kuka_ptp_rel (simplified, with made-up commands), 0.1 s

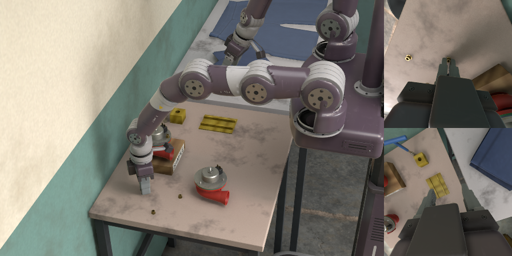R joints 15 -6 74 89 32 1 -32, 416 -284 206, 37 -9 -93, -26 -97 -1, 66. L joints 1 93 -11 63 1 35 30, 565 199 19, 0 -1 -100, 53 -85 1, 8. Torso joints 841. Base. Camera -6 1489 1269, 25 -77 -59, -96 -28 -3

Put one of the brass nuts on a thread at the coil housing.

R: PTP_REL {A1 0.01, A2 -0.04, A3 0.07, A4 -0.04, A5 0.00, A6 0.01, A7 -0.01}
L: PTP_REL {A1 0.00, A2 -0.90, A3 0.09, A4 0.95, A5 0.00, A6 -0.14, A7 0.00}
L: GRIP(0.0)
